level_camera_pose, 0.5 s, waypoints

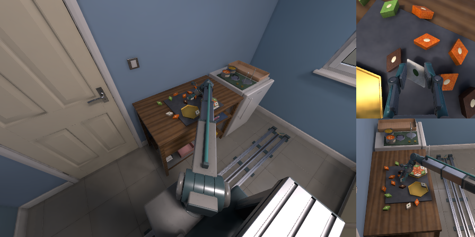R 125 743 948, -57 77 27, 43 0 90, 35. Base. Camera 1629, 0 75 66, 100 0 0
R531686487443577527543500590035 B500500500

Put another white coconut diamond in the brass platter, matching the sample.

R526679462440578520532500595034
